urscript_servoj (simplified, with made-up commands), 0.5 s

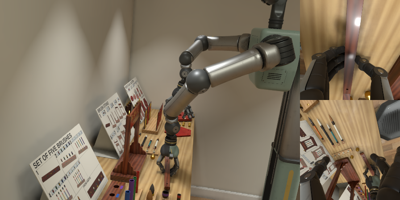R joints 85 34 -105 112 -72 -20 6, 485 -138 243, 17 0 -99, -93 34 -16, 100, tips 0 -60 145, 23 103 129, 0 58 147, -23 103 129. L joints 68 20 -122 75 -48 -12 -27, 475 146 18, 0 1 -100, 99 11 0, 21, tips 0 19 144, 23 -19 146, 0 -19 146, -23 -19 146. Torso joints 927. Base. Camera 394 1558 743, 14 -96 -25, -98 -16 9
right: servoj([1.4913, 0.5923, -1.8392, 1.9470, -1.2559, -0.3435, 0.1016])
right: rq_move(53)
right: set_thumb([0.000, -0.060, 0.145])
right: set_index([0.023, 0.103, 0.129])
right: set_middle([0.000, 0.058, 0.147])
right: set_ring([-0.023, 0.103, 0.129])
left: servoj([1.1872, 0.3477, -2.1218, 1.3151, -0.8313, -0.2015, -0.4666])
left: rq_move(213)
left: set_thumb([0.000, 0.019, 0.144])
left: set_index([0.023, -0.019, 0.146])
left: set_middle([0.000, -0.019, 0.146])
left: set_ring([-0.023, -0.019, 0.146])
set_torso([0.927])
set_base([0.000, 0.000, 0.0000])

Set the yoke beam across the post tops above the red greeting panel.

right: servoj([1.4914, 0.5925, -1.8392, 1.9484, -1.2561, -0.3441, 0.1025])
right: set_ring([-0.023, 0.102, 0.129])
left: servoj([1.2286, 0.3784, -2.1036, 1.3919, -0.8724, -0.2147, -0.4377])
left: rq_move(244)
left: set_thumb([0.000, -0.001, 0.135])
left: set_index([0.023, -0.006, 0.142])
left: set_middle([0.000, -0.009, 0.143])
left: set_ring([-0.023, -0.009, 0.143])
set_base([0.000, 0.000, -0.0001])
